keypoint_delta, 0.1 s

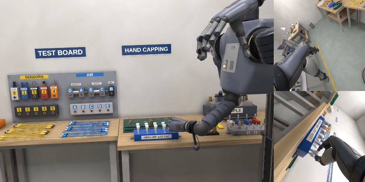R 191 431 1346, -2 13 99, -100 -1 -2, 8, tips 15 30 124, 16 62 126, 6 45 63, -10 43 56, -22 42 51. L 220 20 630, 0 100 0, 100 0 4, 96, tips 15 12 123, 21 -106 124, 4 -106 125, -13 -107 122, -28 -104 102. Base. Camera 505, -1 17 99, 100 4 0

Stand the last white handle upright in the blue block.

R500500500504500500495500500t500497500i500503500r500500500l500500500 L500500500 B500500500
